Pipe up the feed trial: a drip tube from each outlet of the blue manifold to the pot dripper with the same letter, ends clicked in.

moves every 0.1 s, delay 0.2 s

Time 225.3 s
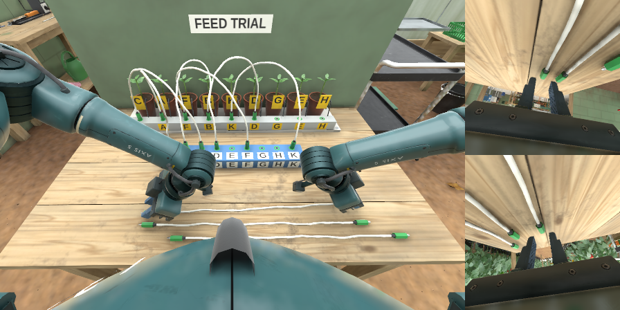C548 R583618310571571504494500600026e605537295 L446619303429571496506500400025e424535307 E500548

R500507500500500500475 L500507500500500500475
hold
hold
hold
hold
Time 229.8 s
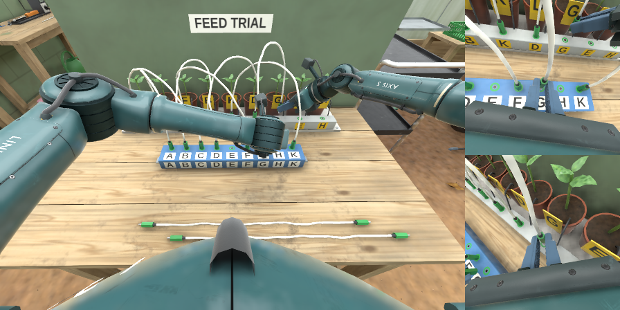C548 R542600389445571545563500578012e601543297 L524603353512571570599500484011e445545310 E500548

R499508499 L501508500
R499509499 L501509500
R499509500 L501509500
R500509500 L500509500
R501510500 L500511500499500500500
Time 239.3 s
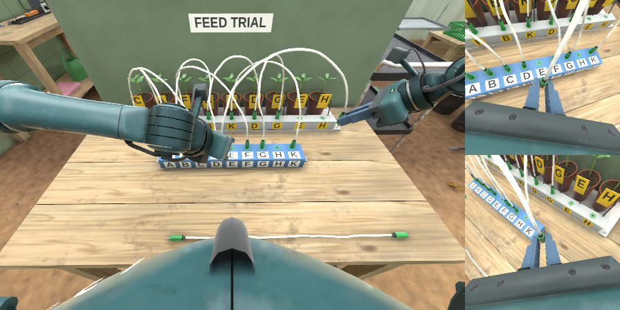C548 R571579351450573546567500574012e631535259 L496590335523573564593502464011e408538301 E500548

R505512553501507501500 L505512522502489499500
R500519548501504500500 L503514521501493500500
R493525541501503500500 L502515519500496500500
R486530534 L502516517
R482532527 L502516515500499500500
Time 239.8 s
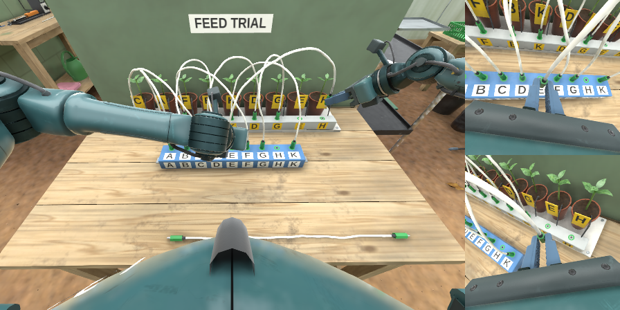C548 R572586377453570554576501565012e622536278 L499596346512571570599500483011e418544305 E500548

R482530521 L502514513
R486524516 L501511510
R490516511 L501507507
R494509506 L501504504
hold
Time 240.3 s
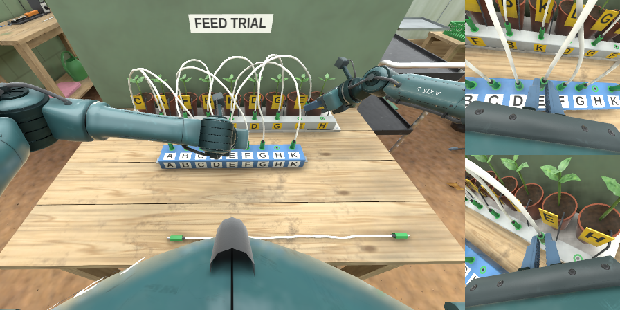C548 R564599388454570554576500565012e613542288 L500603353511571570599500484011e420547306 E500548

hold
hold
R500502499 L500502499
R499505499 L500505499
R499508500 L501507500
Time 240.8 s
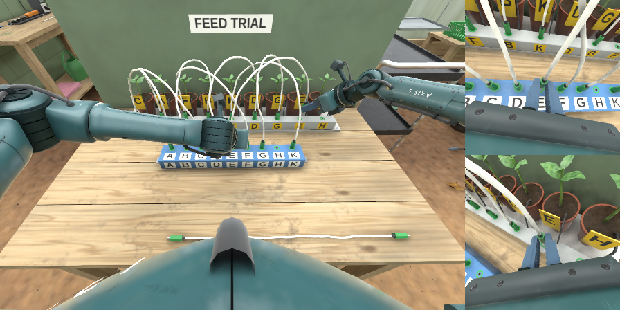C548 R563601389454570554576500565012e611543290 L500604353511571570599500484011e421548306 E500548

R498509500 L501508500
R499509500 L501510500
R500509500 L500510500499500500500
R501510499499500499500 L500512500498500500500
R501512499 L500514499498500500500e501503500
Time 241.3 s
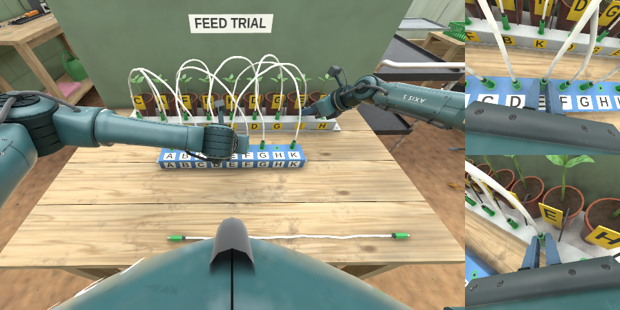C548 R562606389454570554576500565012e610546290 L501609353511571569599500484011e421551306 E500548

R501515498498500498500 L499517498497500501500
R502521497496500497500 L499522498494500501500
R503527496494500497500 L499525497493500501500
R504531495493500496500e494504504 L499525497493500501500
R505535494e494504505 L499525497
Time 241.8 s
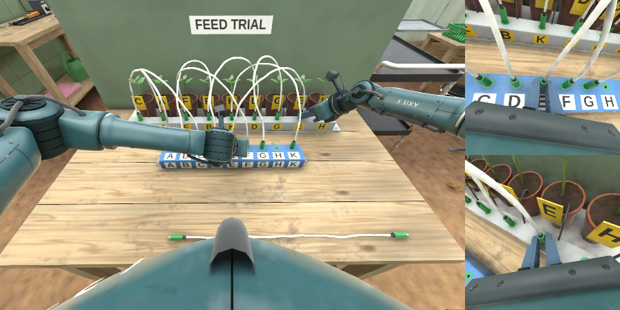C548 R563608390455571554576499565012e610547292 L501611354512571569599499484011e422552307 E500548

R505538494492499495500
R505537494
L499524497
R504529495493499496500 L499521497494500502500
R503524496494499497500 L499517498495500502500
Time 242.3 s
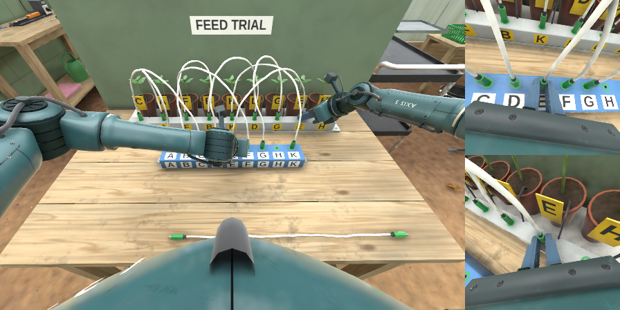C547 R563609390455571555576498565012e609547294 L501611355512571569599499484011e423553308 E500548

R502515498496499499500 L499510499497500501500
R500507499498500500500 L499503499499500500500
R499501500500500501500 L500499500500500500500
R499497501 L500496500501500500500
R499496501501500501500 L500495500
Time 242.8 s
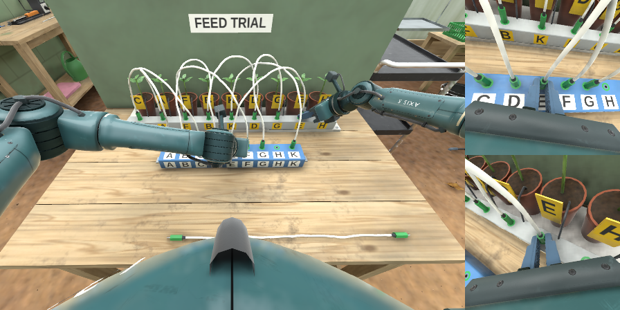C548 R562609389454571554576500565012e609546291 L501611353512571570599500484011e422552306 E500548

hold
hold
R499496501501500501514 L500495500502500500514
hold
hold
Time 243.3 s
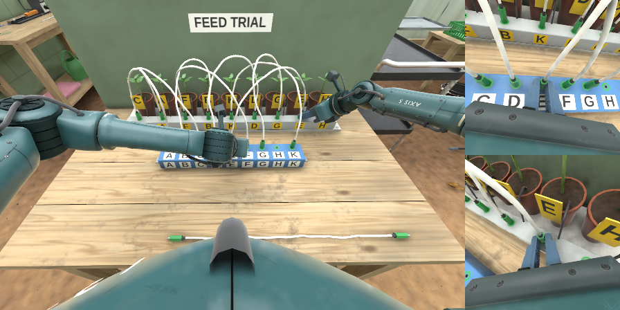C548 R562608389454570554576500565017e610546291 L501611353512571569599500483011e421552305 E500548

hold
L499502499
R502501496 L499499497
R506500492 L499494494
R513499485 L499487491e495491500
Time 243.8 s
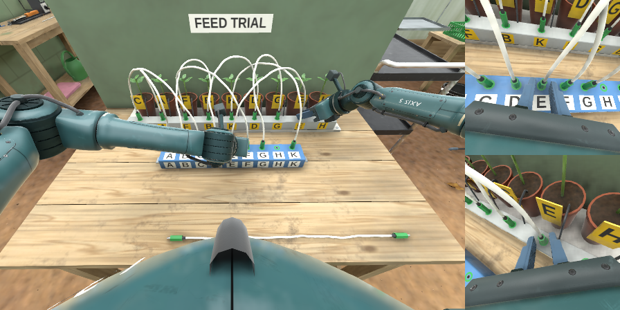C548 R562608389453570554576500565026e610547291 L501609353512570571599500484025e421552306 E500548

R519497478 L498481488e495488500
R525494469500499499500 L497476485499501501500e495483500
R528491461499499498500 L497473482498502502500
R527486454498498496500 L497474480496503504500
R524482450497497494500 L496477478494505507500
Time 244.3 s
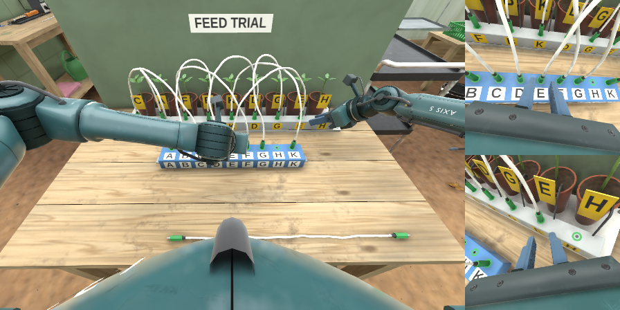C548 R573605375454571554576499565026e622543277 L499598346512571570598501482025e418544306 E500548

R519480449495495491500 L494485476492508510500
R516482448493494487500 L493492473489511513500
R514487450492492483500 L489499470486513516500
R513494451490490479500 L486504468485515518500
R513501453489489476500e503495486 L483509467483516520500
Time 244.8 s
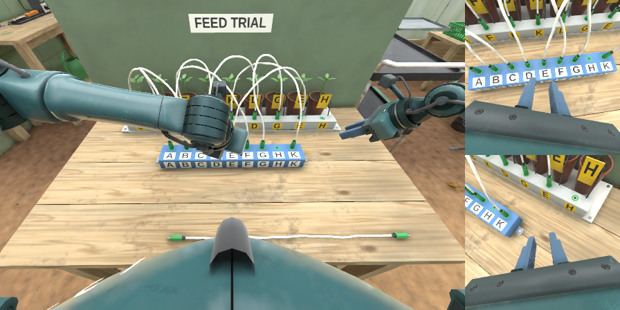C548 R584595347465583543568491573026e633538255 L496591332506584554592516464025e417535305 E500548

R514505455488488474500e501494494 L481512466482517521500
R514508456487488473500 L480513466481518522500
R515510456487488472500 L479514466481518522500
R515512457487488472500 L479516466481518522500
R515514458487488473500 L479518467481518522500
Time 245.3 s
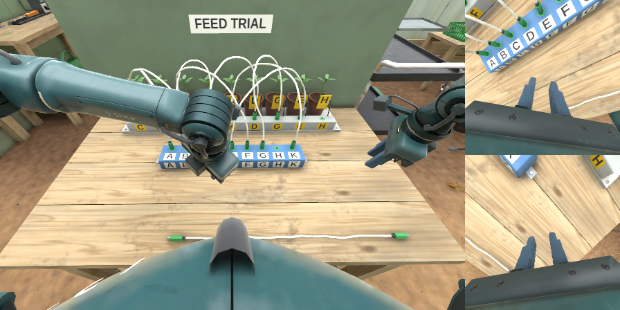C548 R591598323502598520543481588026e634536251 L485597313484595525565529430025e420531306 E500548

R515517459487488473500 L479520469481518522500
R514520461487488474500 L480522470481518522500e527502506
R513521463488488474500e494501520 L480523470482518522500e532497506
R513521465489489475500e491500525 L481521472483517521500e536496505
R511518469490491479500 L483518477484515518500e534503503
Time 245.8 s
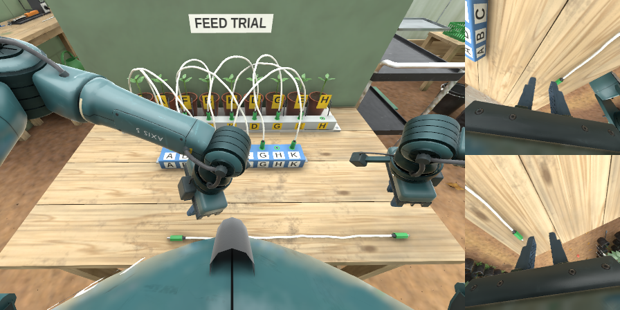C548 R599607301547588504514488598026e632537257 L474607296450586504525518405025e432532309 E500548

R509515475492493483500 L487515482487512515500e526513502
R506511482494494488500 L491511486491509511500e516514502
R503506489496496492500 L494507491494506507500
R501503495 L497504496
R501502498499500499500 L499502499
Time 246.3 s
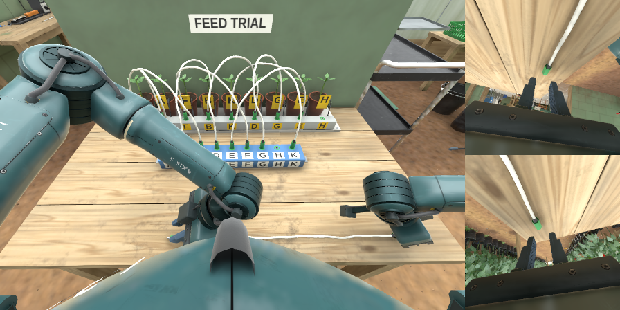C548 R603615289570572502498499600026e628540268 L467615287430571499501501400025e445538310 E500548

hold
L500500500500500500500
hold
R499503501 L500504500
R499508500 L500507500
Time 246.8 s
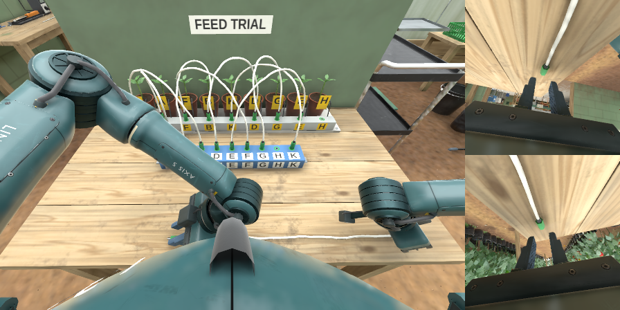C548 R604615288571571501498500600026e628540268 L467616287429571499501500400025e445538310 E500548

R499512500 L500512501
R500514500 L500514501
R500512501 L500512500
R500508500500500500475 L500508500500500500474
R499504500
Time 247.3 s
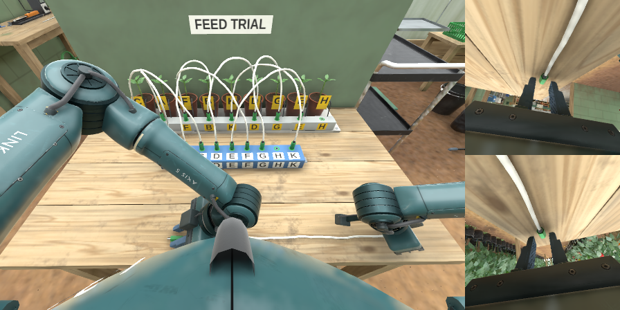C548 R603621289571571501498500600026e626542271 L467621287429571499501500400025e446542310 E500548

hold
hold
hold
hold
R500499500 L500500501500500499500
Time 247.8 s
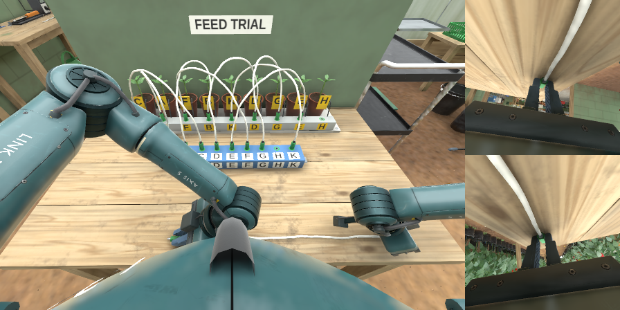C548 R603622289571571501498500600012e626543272 L467622287429571499501500400011e446543310 E500548

R500497501500500504500 L501497501500500496500
R499493503500500508500e512499477 L503493502500500492500
R498487507500501514500e518498463 L507486506501499486500
R498482512500501520500 L512481512501498479500
R498478521500502527500 L518477520501497473500
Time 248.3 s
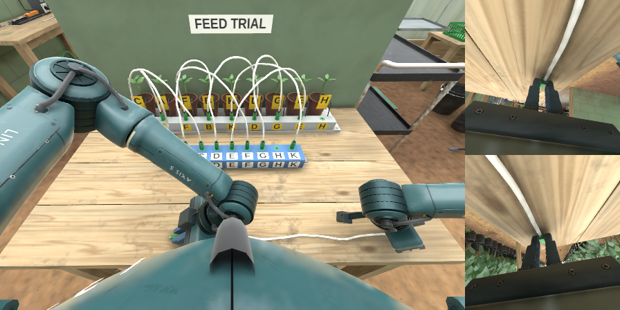C548 R603618290562579501499500600012e630541262 L469618288438579499502500400011e440538310 E500548

R499475528501503531500 L522475526502496469500
R499475534502505532500 L527475531503493468500
R499476537503507531500 L531476534504490469500
R499476539504510530500 L534477536506487470500e469499487
R498477539505512529500 L536477535507484472500
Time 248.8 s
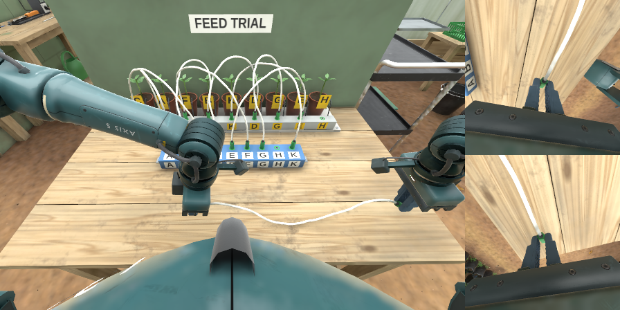C548 R602606306511599500507499600012e636540243 L482605302489599499513501401011e414531304 E500548

R497477538506514527500 L539478534508482474500
R497478538507515525500 L541480533509479475500
R496479536507517522500 L542483530510476478500
R496478534508519520500 L543486527511475482500
R496477533509521516500 L544490523512472486500
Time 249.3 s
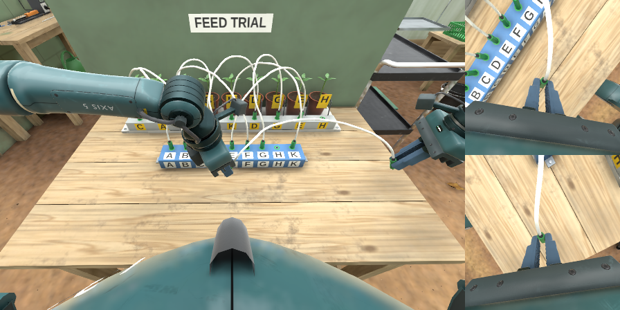C548 R601593326465592515535498594012e635539244 L503594321532592520549502413011e410533302 E500548

R496477531509522513500 L544493520511470489500
R495478531508523512500 L543494518511470490500
R495480532508522511500 L541495518511470491500e560506511
R494485537507520509500e497494511 L535498519510473492500
R494490543506517507500e495487522 L527501520508477494500
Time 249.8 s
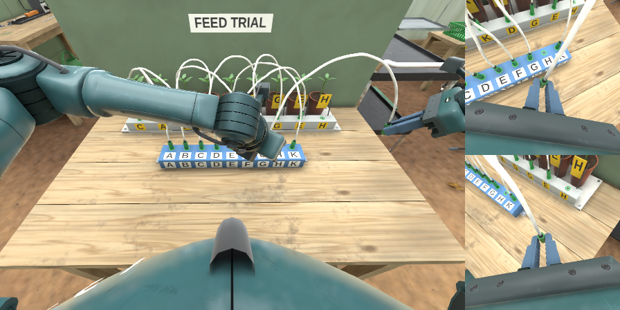C548 R598581344456577546570498571012e635538245 L526589332529577556587502451011e435536309 E500548

R492498549504513504500 L517506521504482497500
R490508551502510502500 L510512522502487499500
R487516550501507501500 L505514522501491499500
R486522545500505500500 L503516520501494500500
R485528538 L502516518500497500500
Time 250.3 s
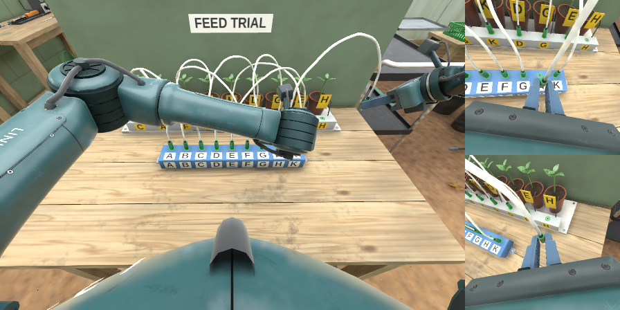C548 R593582370462570560585500553012e629534264 L535594344514571569598500481011e452541309 E500548

R484532532 L503516516500499500500
R485531527 L502515514
R487527522 L502512511
R491520515 L501509508
R495513509 L501506505
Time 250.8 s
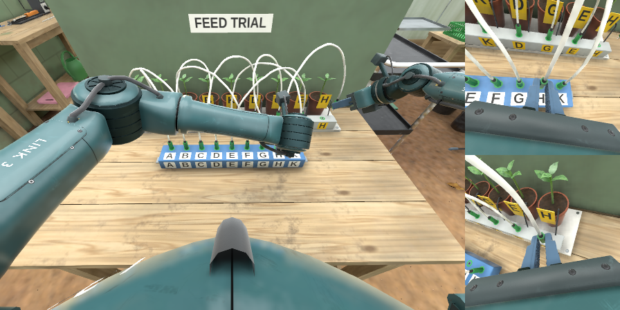C548 R585597387463571560586500551012e619539282 L536602352512571570599500484011e456546309 E500548

R497506504
hold
hold
hold
hold
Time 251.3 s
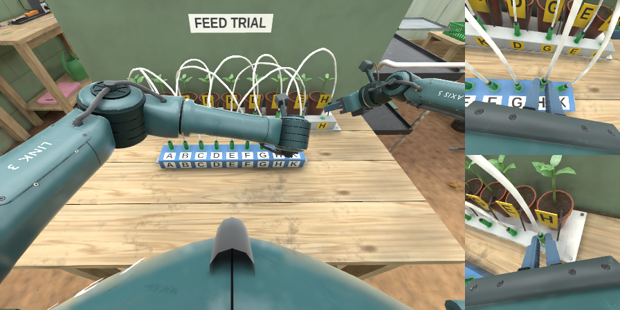C548 R583601389464571561586500551012e616541285 L536603354512571570599500484011e456547309 E500548

hold
R500502500 L500502501
R500505500 L501504501
R499509500 L502507500
R499511500 L501509499
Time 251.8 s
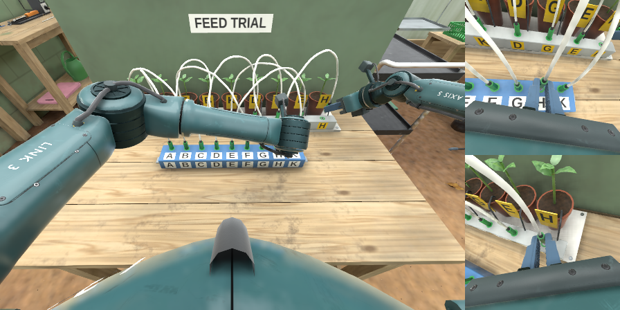C548 R584602389464571561586500551012e616542285 L536604354512571570599500484011e456548309 E500548

R499511500 L500510500
R500511500500501499500 L500510500
R501514499498501499500 L500511500498500500500
R502517497497500499500 L500513500497500501500
R503524496496500498500 L499518500496500501500
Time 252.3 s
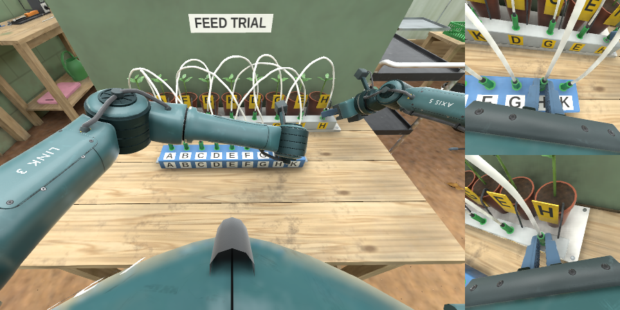C548 R583607389464571561586500551012e615544286 L537609354512571570599499484011e457551308 E500548

R504530495494500497500 L499523500495500501500
R504534494492499496500 L499526500494500502500
R504535493 L499528500
L499528500493500502500
hold
